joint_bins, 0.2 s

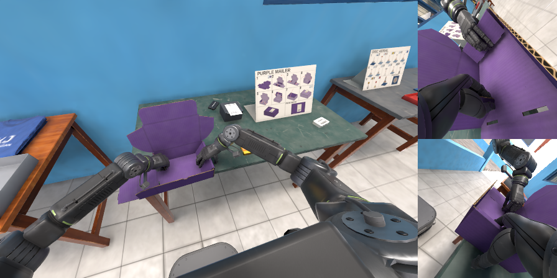R joints 38 39 -49 93 85 -69 -57, 476 -119 805, 0 5 -100, 1 100 5, 68, tips 13 4 106, 17 83 106, 3 86 106, -10 82 102, -23 82 89. L joints 41 39 -61 103 49 -52 -17, 513 89 798, 25 10 -96, -39 92 -1, 0, tips 14 -35 104, 17 -44 105, 3 -43 105, -10 -42 102, -23 -43 91. Torso joints 704. Base. Camera 130 -22 1373, 65 -19 -74, -27 -96 0

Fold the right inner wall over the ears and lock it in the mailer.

128 128 128 128 128 128 128 212 128 128 128 128 128 128 128 128 128 128 128 128 128 128 128 128 128 128 128 128 128 128 0 128 128 128 128 128 128 128 128 128 128 128 128 128 128 128 128 128 128 128
